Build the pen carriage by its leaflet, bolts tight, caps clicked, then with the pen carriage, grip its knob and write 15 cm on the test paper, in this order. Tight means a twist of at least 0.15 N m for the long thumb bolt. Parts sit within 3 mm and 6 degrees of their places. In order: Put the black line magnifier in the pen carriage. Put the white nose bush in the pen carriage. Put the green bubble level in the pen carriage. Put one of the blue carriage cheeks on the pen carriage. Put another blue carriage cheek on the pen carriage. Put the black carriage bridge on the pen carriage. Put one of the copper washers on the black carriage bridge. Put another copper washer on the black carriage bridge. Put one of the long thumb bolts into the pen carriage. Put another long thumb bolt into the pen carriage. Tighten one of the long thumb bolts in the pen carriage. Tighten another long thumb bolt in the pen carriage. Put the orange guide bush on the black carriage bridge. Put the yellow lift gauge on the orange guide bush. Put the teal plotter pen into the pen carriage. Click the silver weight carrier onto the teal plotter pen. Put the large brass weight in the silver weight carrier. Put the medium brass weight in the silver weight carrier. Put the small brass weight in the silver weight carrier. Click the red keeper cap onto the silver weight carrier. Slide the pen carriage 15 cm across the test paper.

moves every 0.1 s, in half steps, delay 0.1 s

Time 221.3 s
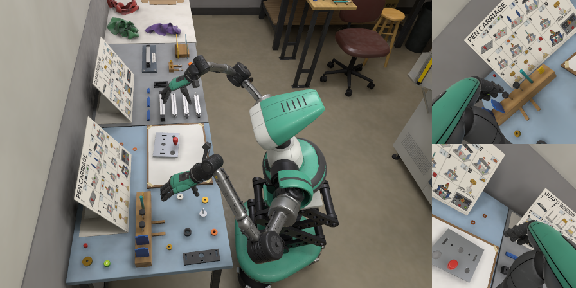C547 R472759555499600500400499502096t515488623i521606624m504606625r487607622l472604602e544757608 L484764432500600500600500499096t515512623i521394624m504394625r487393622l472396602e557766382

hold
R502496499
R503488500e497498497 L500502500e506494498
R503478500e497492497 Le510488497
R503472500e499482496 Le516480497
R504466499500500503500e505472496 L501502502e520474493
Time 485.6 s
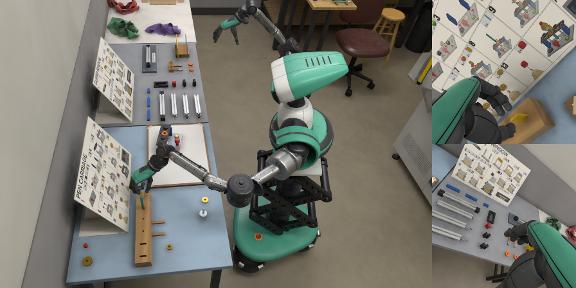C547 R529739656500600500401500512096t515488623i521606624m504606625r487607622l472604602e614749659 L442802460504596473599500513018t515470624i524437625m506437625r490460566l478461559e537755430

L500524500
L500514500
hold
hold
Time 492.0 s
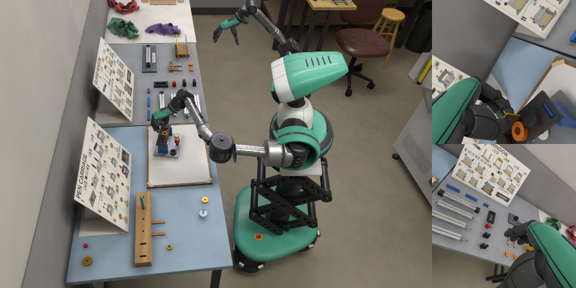C547 R529739656500600500401500512096t515488623i521606624m504606625r487607622l472604602e614749659 L451795543493596472599505490000t515459624i523446626m506446625r490458556l478459551e520751478

Lt500501500i500499500m500499500
Lt500501500i500498500m500498500
L500500500t500501500i500497500m500497500
Lt500502500i500497500m500497500
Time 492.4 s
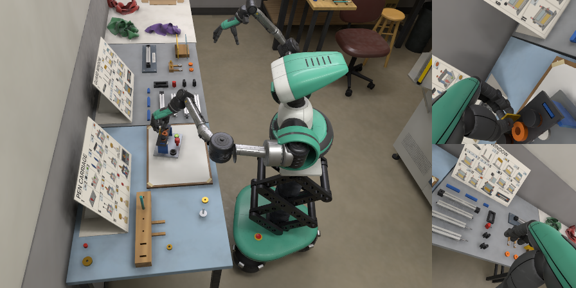C547 R529739656500600500401500512096t515488623i521606624m504606625r487607622l472604602e614749659 L451795543493596472599505490002t515461625i523444626m506444625r490458556l478459551e520751478

Lt500507500i500494500m500494500r500500503l500500502
Lr500501504l500501503
Lr500503505l501502506
Lr500501505l500501504
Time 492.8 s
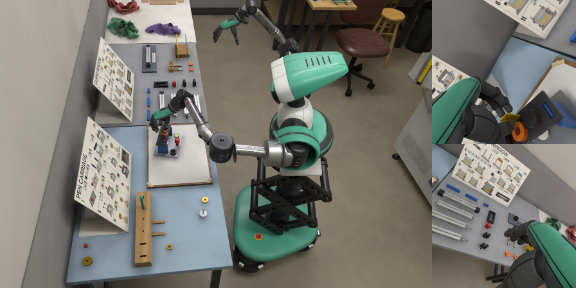C547 R529739656500600500401500512096t515488623i521606624m504606625r487607622l472604602e614749659 L451795543493596472599505490014t515467625i523438626m506438625r490459559l478459553e520751478

Lr500500504l500500503
Lr500499503l500500502
L500490500r500500502
L500476500r500500502l500500502
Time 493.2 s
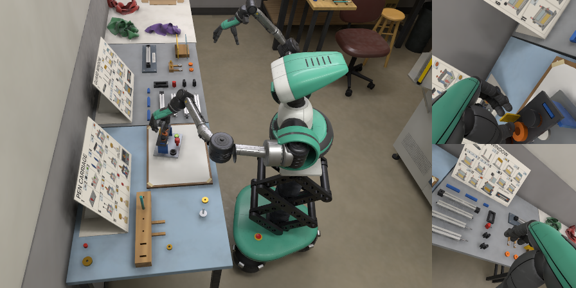C547 R529739656500600500401500512096t515488623i521606624m504606625r487607622l472604602e614749659 L451795543493596472599505490016t515468625i523438626m506437625r490459564l478460558e520751478

L498466486t500501500e501478486
L496466461503500500500l501500501
L493468430504502499500t500502500i500499500m500499500
L494474406509504498500
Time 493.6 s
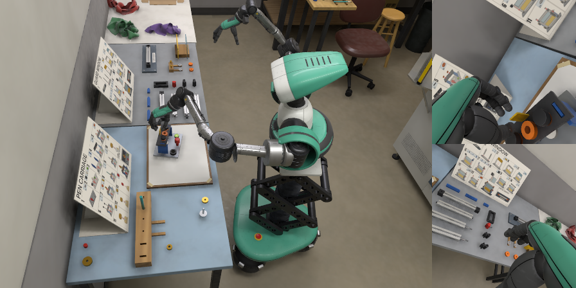C547 R529740657500600500401500512096t515488623i521606624m504606625r487607622l472604602e614749659 L451789540492596473599505490016t515469625i523438626m506437625r490459566l478460559e520748475

L491478390510504497500t500502500i500498500m500498500l500501500
L490480383510502497500e524498396
L490480386509502495500t501502500i500498500m500498500e531496403
L490482386509502495500e536500409
